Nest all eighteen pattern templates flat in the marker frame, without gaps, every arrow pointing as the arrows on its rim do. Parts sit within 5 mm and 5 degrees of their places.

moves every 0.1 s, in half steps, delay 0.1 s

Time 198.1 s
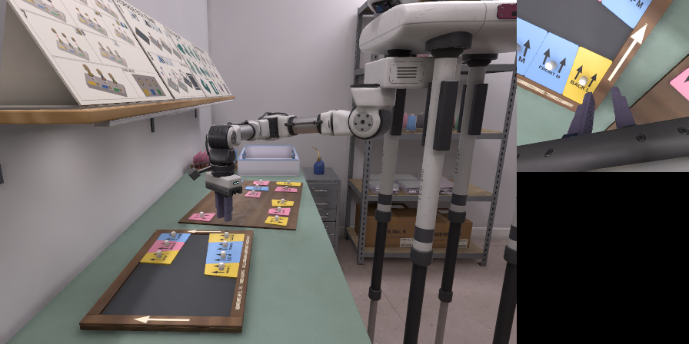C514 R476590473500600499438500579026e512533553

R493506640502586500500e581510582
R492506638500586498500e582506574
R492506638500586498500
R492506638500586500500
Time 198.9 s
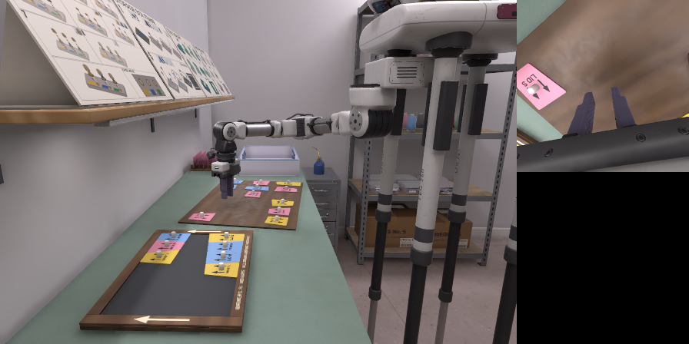C514 R472592535500600500563500578026e548537583

R492506638500584500500e552506520
R492504638502584500500e543504515
R492504638502582500500e531504510
R492504632502574500500e519502506
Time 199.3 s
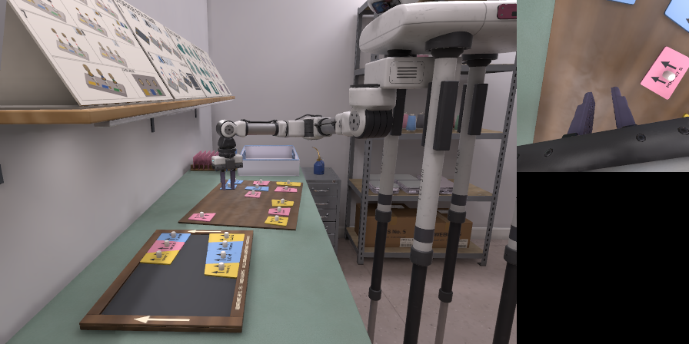C514 R469593564500600500596500527026e557538587

R493506626502564500500e511494505
R493504612502552500500
R493504596500540500500
R494504568500526500500
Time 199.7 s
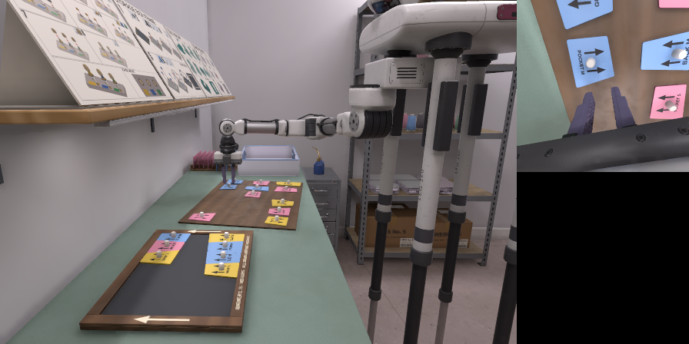C514 R468594588501600499599499487026e558537587

R497504544502514500500
R497500522502506502500
R497500510
hold
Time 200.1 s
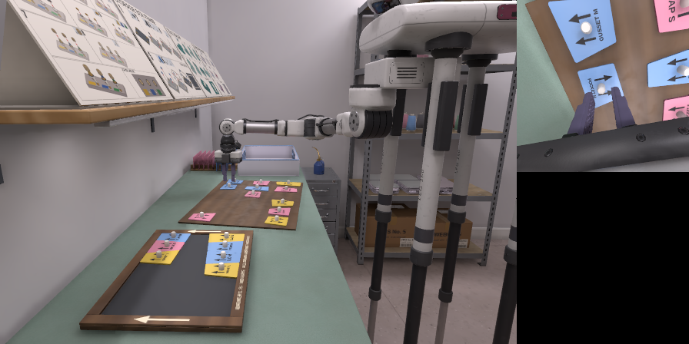C514 R467595594500600500598500480026e558538587

R500500500
hold
hold
R498506502
R498514502502500498500
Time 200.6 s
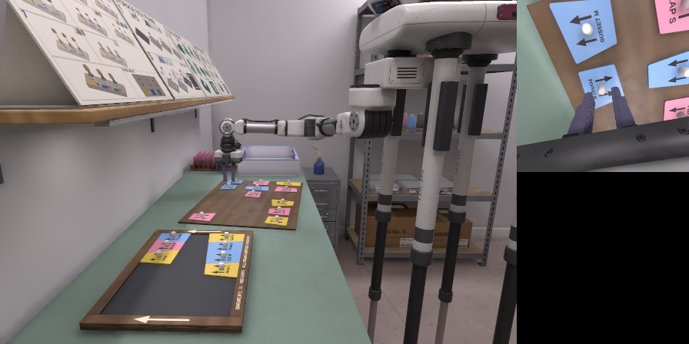C514 R467595594500600500598500481026e558538587

R500524502
R500526500e498508498
R500522500e500506498
R500516498e500500500
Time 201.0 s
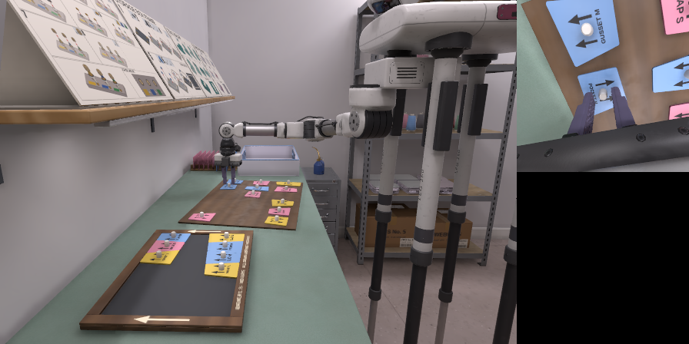C514 R467599595501600501598500480026e557539587

Re500502500
R500502500
hold
R500500500500500500474
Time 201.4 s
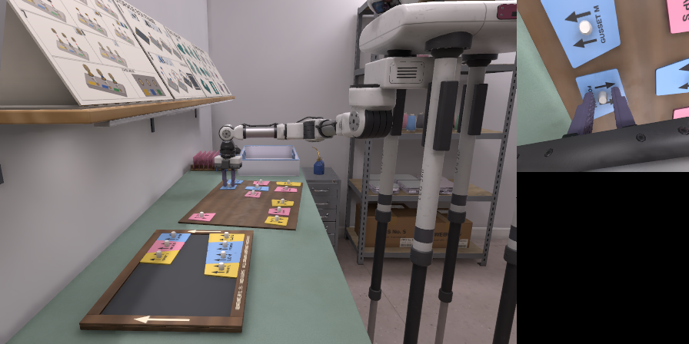C514 R467601594501600501598500481026e557540586

hold
hold
hold
hold
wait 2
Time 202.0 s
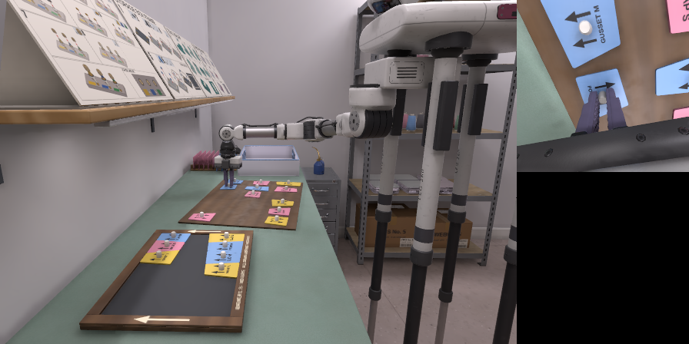C514 R467601594501600501598500481012e557540586

hold
R500490500
R500480500
R500468498
R501464490
R502466470500496500500
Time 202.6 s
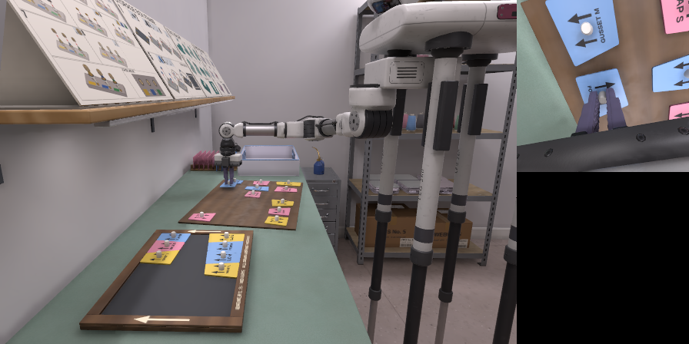C514 R467596594500600501598500481012e558538587

R504472446498492500500e503486504
R506480418498484500500e506494503
R508488398500474500500e502500500
R509496378500464500500e494504497
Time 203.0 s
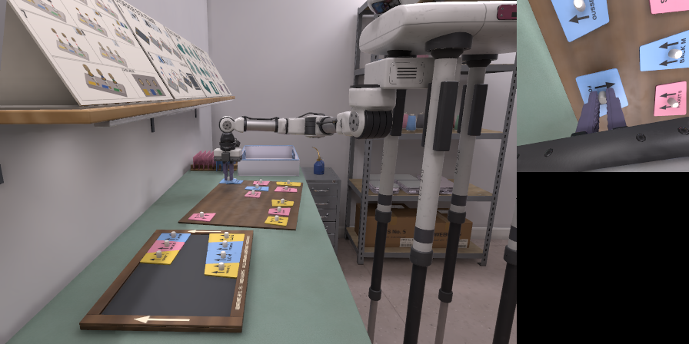C514 R468591581500600501599500489012e559536588

R510500368498456500500e485506494
R510502364498446498500e475506491
R508502362498438498500e461504485
R507502360498430500500e456502483
